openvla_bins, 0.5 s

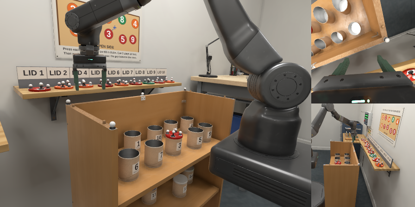R -251 -66 700, -9 94 34, -90 7 -43, 86. Base. Camera 390, 4 -97 -22

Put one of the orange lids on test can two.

52 90 171 146 160 145 199 128 128 128
